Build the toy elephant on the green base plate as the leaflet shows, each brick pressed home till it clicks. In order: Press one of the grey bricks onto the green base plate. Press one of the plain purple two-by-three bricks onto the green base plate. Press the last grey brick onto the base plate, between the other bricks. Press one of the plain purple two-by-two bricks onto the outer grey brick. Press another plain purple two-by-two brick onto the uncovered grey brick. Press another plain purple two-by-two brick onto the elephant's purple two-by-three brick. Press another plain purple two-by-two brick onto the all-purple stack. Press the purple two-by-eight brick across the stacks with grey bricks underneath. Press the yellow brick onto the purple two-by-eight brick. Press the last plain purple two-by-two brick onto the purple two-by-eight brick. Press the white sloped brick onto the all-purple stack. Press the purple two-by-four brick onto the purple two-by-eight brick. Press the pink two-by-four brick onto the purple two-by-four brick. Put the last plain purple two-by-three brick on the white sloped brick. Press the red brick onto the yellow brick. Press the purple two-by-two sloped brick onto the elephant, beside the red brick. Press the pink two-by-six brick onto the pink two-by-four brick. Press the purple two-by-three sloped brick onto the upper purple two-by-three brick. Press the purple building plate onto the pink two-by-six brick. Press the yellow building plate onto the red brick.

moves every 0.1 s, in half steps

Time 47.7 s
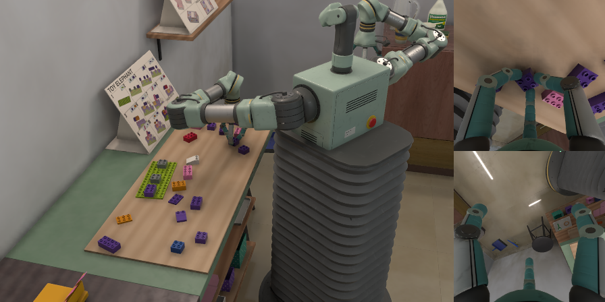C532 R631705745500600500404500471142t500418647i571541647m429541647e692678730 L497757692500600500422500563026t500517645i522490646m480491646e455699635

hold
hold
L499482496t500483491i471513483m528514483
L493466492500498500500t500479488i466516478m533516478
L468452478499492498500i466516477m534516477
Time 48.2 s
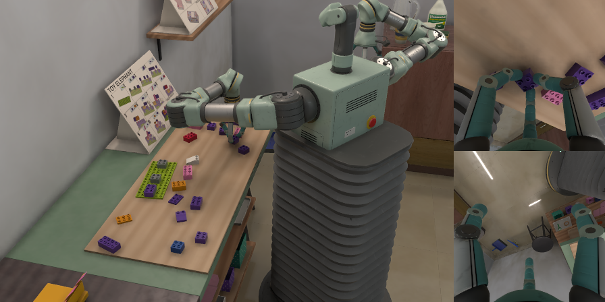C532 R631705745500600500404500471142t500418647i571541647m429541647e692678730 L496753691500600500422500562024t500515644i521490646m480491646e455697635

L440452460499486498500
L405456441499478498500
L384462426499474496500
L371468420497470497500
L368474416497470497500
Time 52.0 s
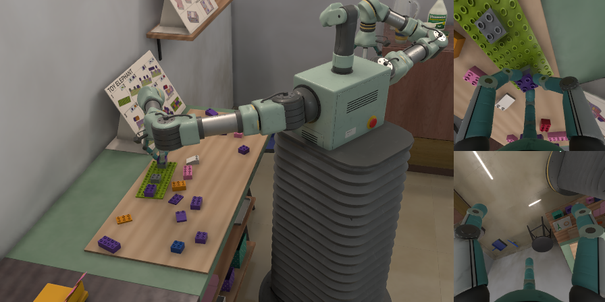C532 R631705745500600500404500471142t500418647i571541647m429541647e692678730 L430751651504600499401505516024t500515644i521490646m480491646e449689585

L501498498t500501500i500499500m499500500
Lt500502500i501499500m498499500
Lt500503500i502499500m498499500
Lt500504500i502498500m497498500
L501498498t500511501i505496500m496496500
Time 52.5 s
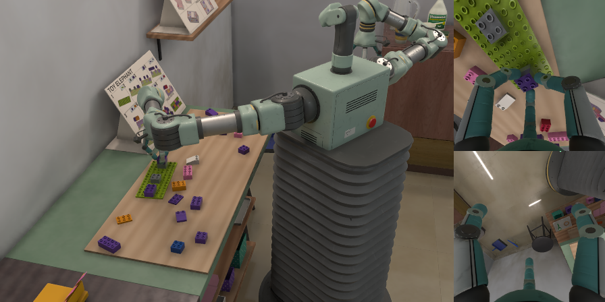C532 R631705745500600500404500471142t500418647i571541647m429541647e692678730 L430751651505600498401505516031t500519644i524489646m477489646e449689585

Lt500510502m496495501
Lt500508502i501498501m498497501
L501494498t500507501i502498500m497497500
L502482499
L505468503
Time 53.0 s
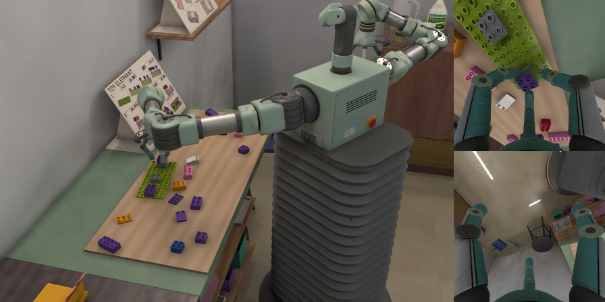C532 R631705745500600500404500471142t500418647i571541647m429541647e692678730 L430750651505600498401505516046t500531646i528485646m473485647e449688585

L521456521
L542454544
L567460572501498502500
L583468590
L593476602501496502500
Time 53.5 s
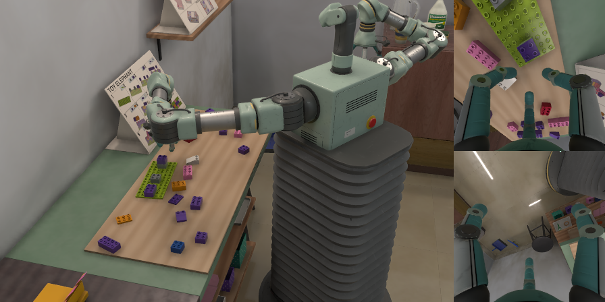C532 R631705745500600500404500471142t500418647i571541647m429541647e692678730 L440742662504600498401504515050t500533646i529484646m472484646e448686593

L594482603
L596490603501496502500
L596496603
L596500603503498503500
L596502603502498501500
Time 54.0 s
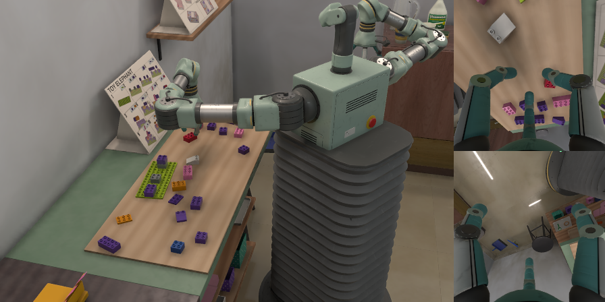C532 R631705745500600500404500471142t500418647i571541647m429541647e692678730 L461740686502600499401502513050t500533646i529484646m472483646e449687617

L595506601502496501500
L593510600502496501500
L585516589
L571520577502498501500
L552524553501498502500
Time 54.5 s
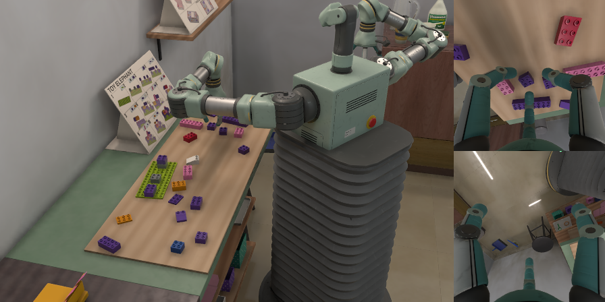C532 R631705745500600500404500471142t500418647i571541647m429541647e692678730 L479742706501600500401501511050t500533646i529484646m472483646e457690641

L533526534
L517522516
L506518505
hold
hold
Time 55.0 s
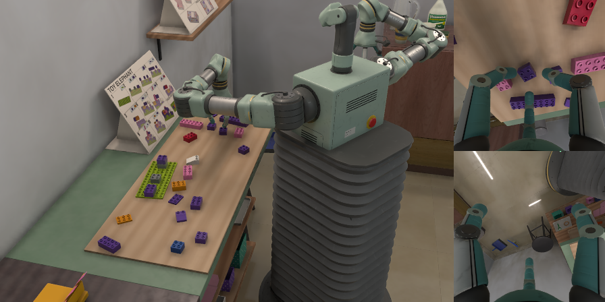C532 R631705745500600500404500471142t500418647i571541647m429541647e692678730 L485748713500600500400500510050t500533646i529484646m472483646e460694647

hold
hold
L501516498
L502532499
L502542499
L500538500
